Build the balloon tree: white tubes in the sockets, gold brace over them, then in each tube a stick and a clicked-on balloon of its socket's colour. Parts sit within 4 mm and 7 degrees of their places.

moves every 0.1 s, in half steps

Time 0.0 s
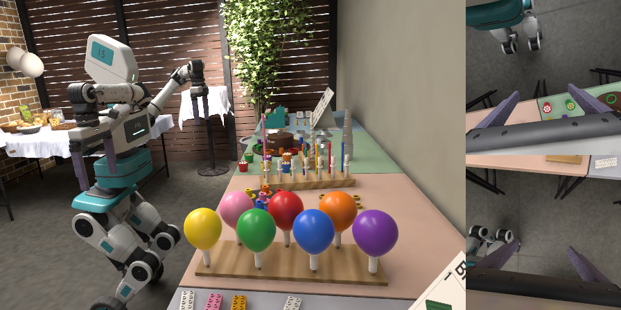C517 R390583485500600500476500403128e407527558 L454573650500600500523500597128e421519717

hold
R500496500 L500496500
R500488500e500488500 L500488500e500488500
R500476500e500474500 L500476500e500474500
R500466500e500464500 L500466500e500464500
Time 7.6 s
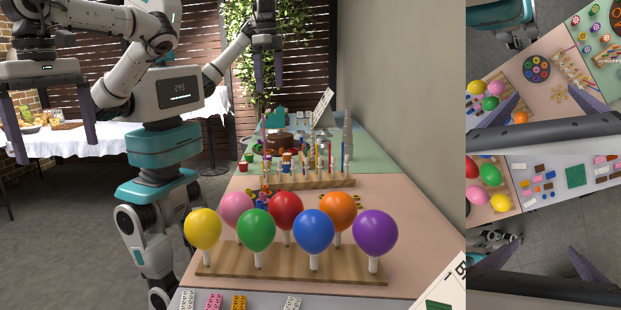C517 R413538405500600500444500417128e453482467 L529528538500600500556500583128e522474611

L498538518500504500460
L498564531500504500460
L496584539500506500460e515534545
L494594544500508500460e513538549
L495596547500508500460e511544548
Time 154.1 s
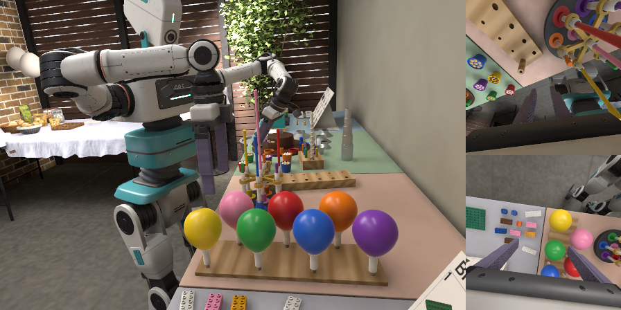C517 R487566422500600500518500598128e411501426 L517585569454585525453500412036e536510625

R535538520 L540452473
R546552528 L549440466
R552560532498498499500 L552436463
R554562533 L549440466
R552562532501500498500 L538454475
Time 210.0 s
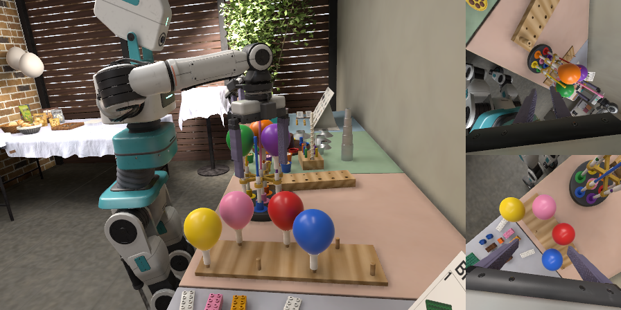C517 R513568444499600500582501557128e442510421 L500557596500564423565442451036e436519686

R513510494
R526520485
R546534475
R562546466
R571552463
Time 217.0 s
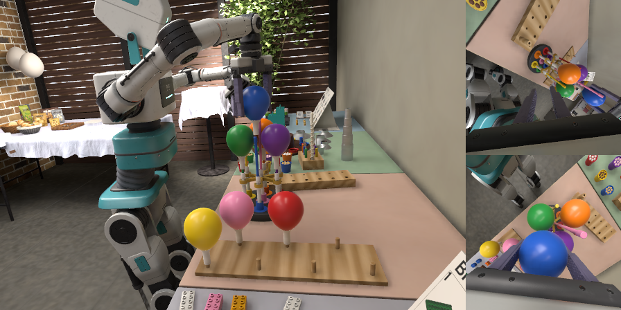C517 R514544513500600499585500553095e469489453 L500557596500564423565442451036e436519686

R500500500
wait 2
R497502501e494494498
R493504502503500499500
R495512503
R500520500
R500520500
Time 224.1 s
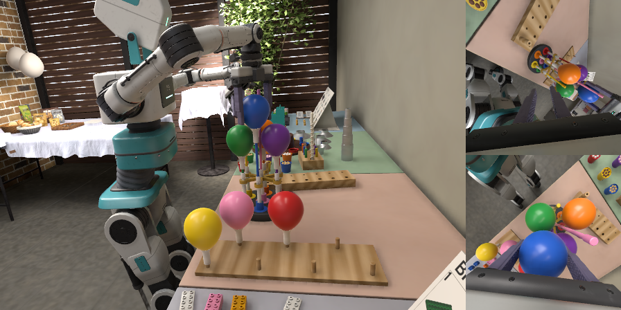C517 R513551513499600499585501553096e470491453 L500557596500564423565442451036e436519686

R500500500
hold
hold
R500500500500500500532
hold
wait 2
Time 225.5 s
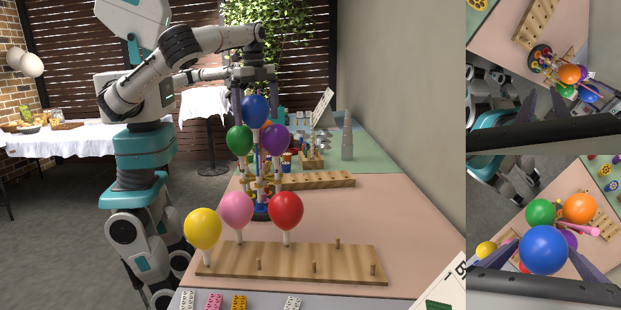C517 R516551510500600499586501552128e470492451 L500557596500564423565442451036e436519686

R559514425500506500500
R567522419500508500500e500518487
R568532422500508500500e504518493
R566542423501508498500
R559552425499508497500
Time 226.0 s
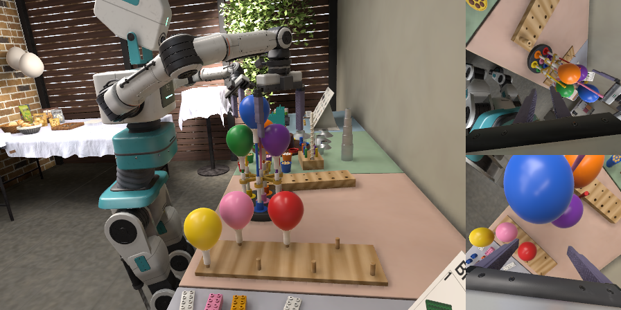C517 R533558489499600500589501546128e471498448 L500557596500564423565442451036e436519686

R544564424498508499500
R527572425498508499500
R506576426499508497500
R484578429499508497500
R465576435501508498500
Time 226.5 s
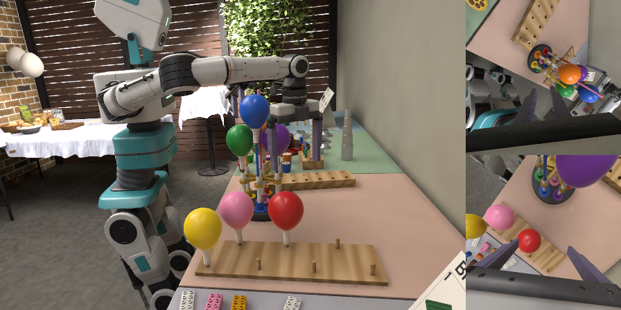C517 R538576470499600500592501539128e468508441 L500557596500564423565442451036e436519686

R455570445500508500500
R457554458500506500500
R466542474500504500500
R483530488
R495522496
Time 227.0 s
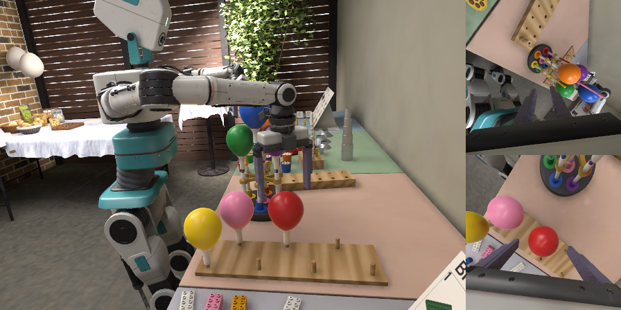C517 R528592459500600500594500534128e459514431 L500557596500564423565442451036e436519686

R500516500
R500510500
hold
hold
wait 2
R500512500
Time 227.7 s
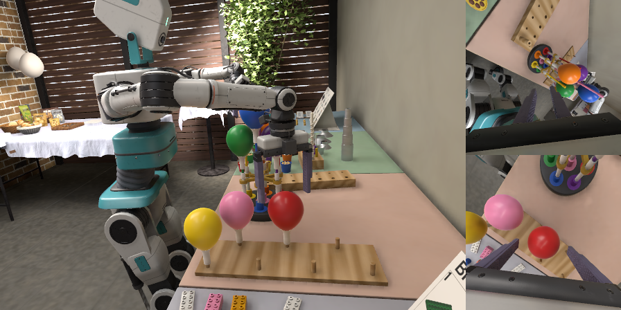C517 R528594459500600500594500534128e460514431 L500557596500564423565442451036e436519686

R500528500
R500540500
R500546500e507510504
R502550501
R501550503
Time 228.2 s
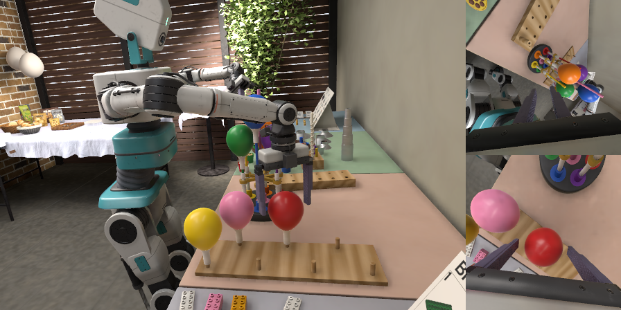C517 R528603459500600500594501534128e461518432 L500557596500564423565442451036e436519686

R499544502501500498500
R500536500501500498460
R501522498500500500460
R500510500500500500460
R500502500500500500460
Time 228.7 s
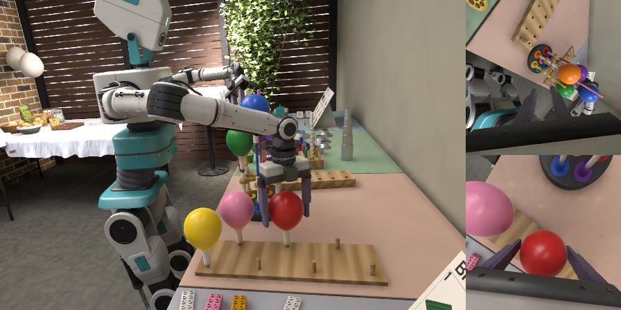C517 R528613459500600500594500534116e462521432 L500557596500564423565442451036e436519686

R500500500500500500460
R500500500500500500490
R500500500500500500490
R500500500500500500490
R500500500500500500490
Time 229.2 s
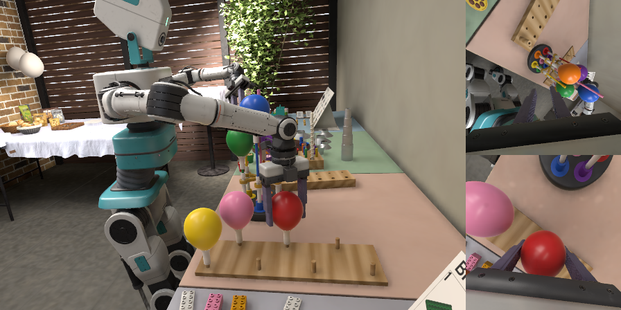C517 R528613459500600500594500534092e462521432 L500557596500564423565442451036e436519686

R500500500500500500490
R500500500500500500490
R500500500500500500490
R500500500500500500490
R500500500500500500490
R500500500500500500490
hold
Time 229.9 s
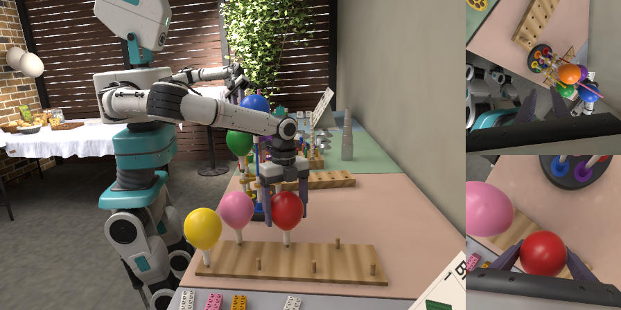C517 R528613459500600500594500534097e462521432 L500557596500564423565442451036e436519686

hold
R500490500
R500480500
R500468500
R502458501
R516446509500504500500
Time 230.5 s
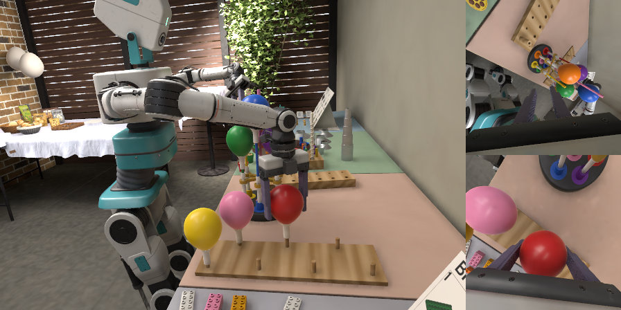C517 R528608459500600500594500534098e461519432 L500557596500564423565442451036e436519686

R533436522500510500500
R548428533500514500500
R558422542500514500500
R558422549500514500500
R556422554498514499500
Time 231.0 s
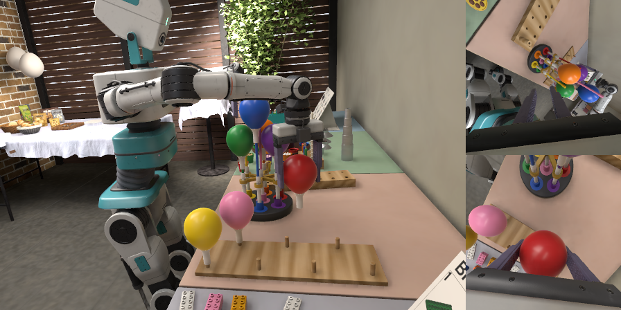C517 R540589467500600500597500524098e471512442 L500557596500564423565442451036e436519686

R552424559498516499500
R548422565501516498500
R541424566501514498500
R534424570500514500500
R526426574500514500500
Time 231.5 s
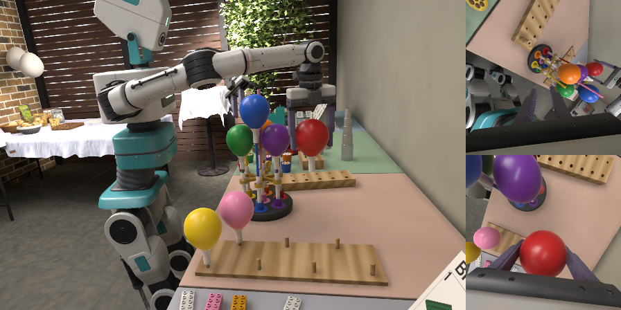C517 R552568484500600500599500510098e482505463 L500557596500564423565442451036e436519686

R518428580500514500500
R506430582500514500500
R495432585498516499500
R484438587498516499500
R470444589500514500500
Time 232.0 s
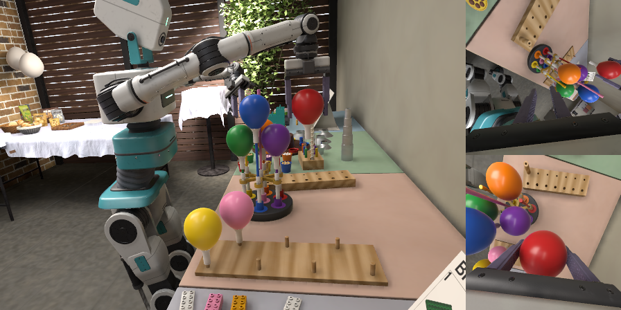C517 R554547508500600499600500494098e484497485 L500557596500564423565442451036e436519686

R458452587502514501500
R448462586502514501500e483464507
R437476580500514500500e479462493
R434488571500514500500
R445504551502512501500
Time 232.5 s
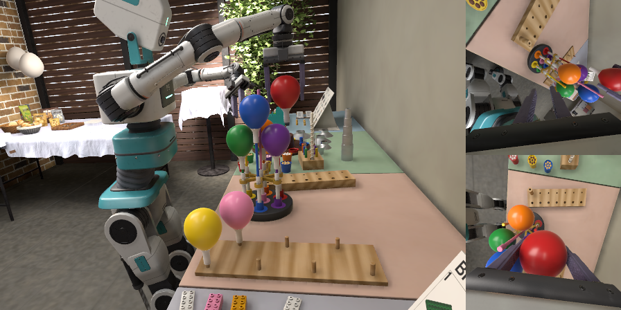C517 R539538531501600499598499481098e480488487 L500557596500564423565442451036e436519686

R464518532504508501500
R482524515
R494520504
R500516500
R500510500
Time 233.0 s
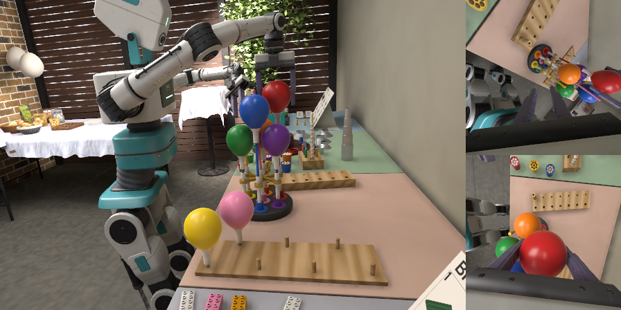C517 R534543535501600500597499478098e480488484 L500557596500564423565442451036e436519686

hold
hold
R501500498
hold
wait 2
R500506500
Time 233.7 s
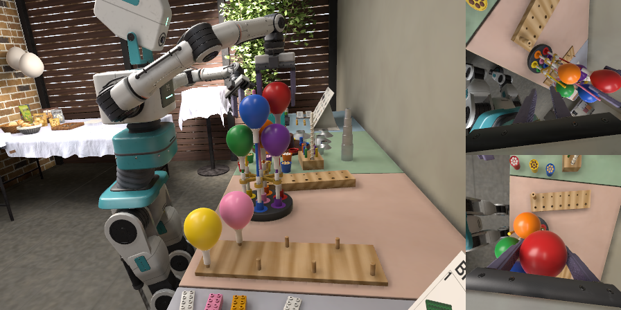C517 R534544535501600500598499478098e480488484 L500557596500564423565442451036e436519686

R500512500
R500516500497500501500
R500516500
R499516502
R497520501
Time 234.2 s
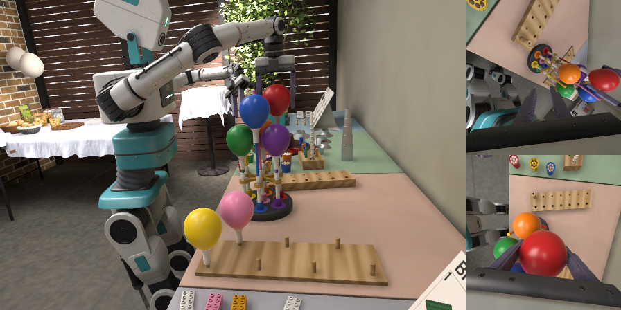C517 R534546535500600500598499478098e481489484 L500557596500564423565442451036e436519686

hold
R501520498
hold
hold
hold
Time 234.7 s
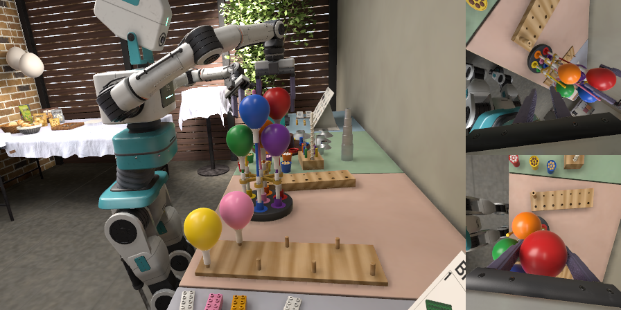C517 R534548535500600499598500478098e481490483 L500557596500564423565442451036e436519686

R502500501
R502504501
R500512500
R498518499
R501526498499500502500
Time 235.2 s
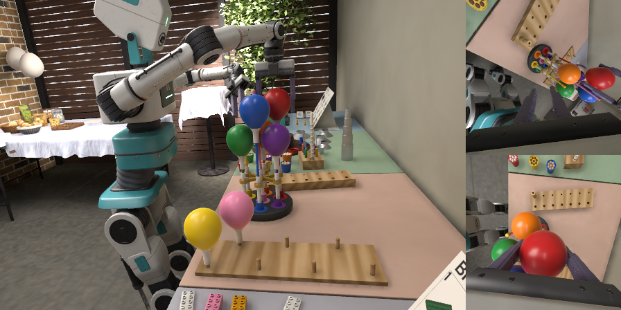C517 R534549535501600499597499478098e481491483 L500557596500564423565442451036e436519686

R503528499501500504500
R501534498
R501542498499500504500
R501548496498500506500
R501552496
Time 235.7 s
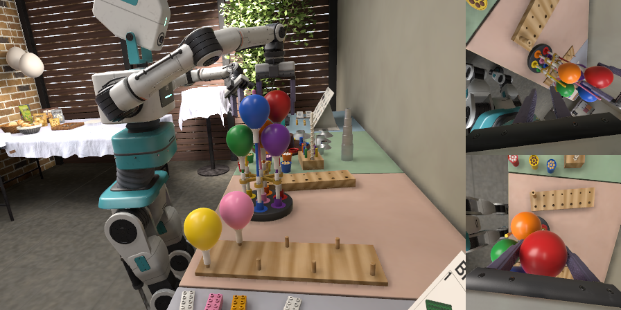C517 R534551535500600500597500477098e482492483 L500557596500564423565441451036e436519686

R501552496
hold
hold
R501540498
R500526500497500503500
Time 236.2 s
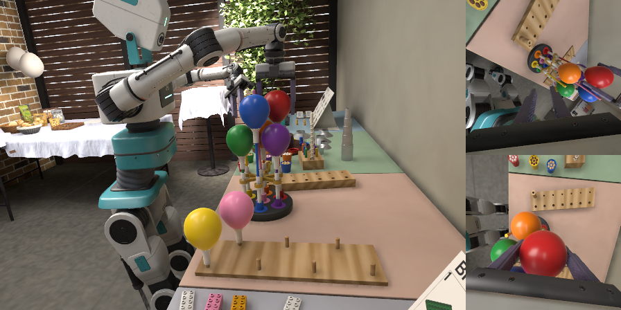C517 R534551535499600500597500477098e482492483 L500557596500564423565441451036e436519686

R500512500497500501500
R499498502501500498500
R500490500
R500484500
R499486502
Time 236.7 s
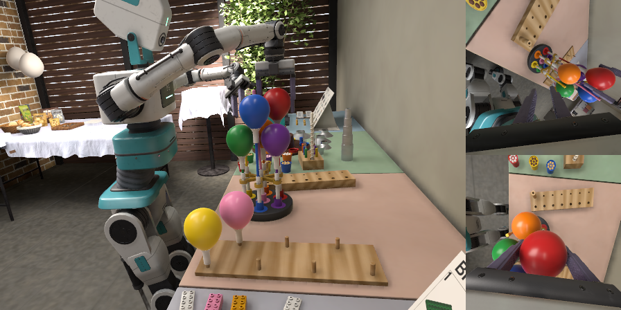C517 R534549535500600499597500477098e481491483 L500557596500564423565442451036e436519686

R499492502
hold
R502498501
hold
hold
hold
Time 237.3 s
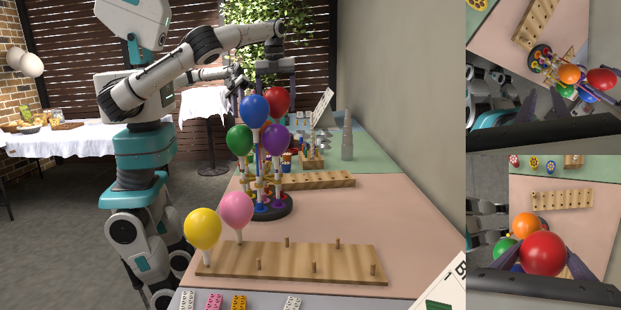C517 R534548535500600499597500477098e481490483 L500557596500564423565442451036e436519686

hold
R497506495503500499509
R495512490505500497500
R494512487508500496500
R493512489
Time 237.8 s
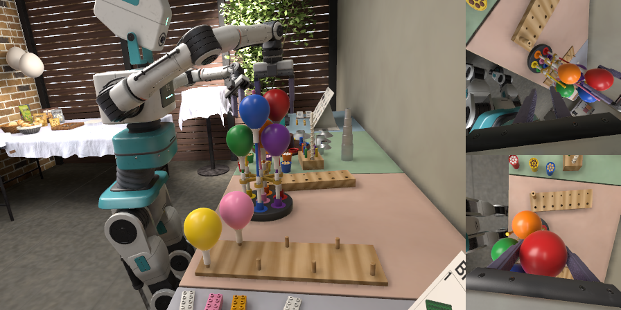C517 R533550534502600503597499477098e480490478 L500557596500564423565442451036e436519686

R496508494503502499500
R499504497502500501509
R500500500500500500509
R500500500500500500509
R500500500500500500509
R500500500500500500509
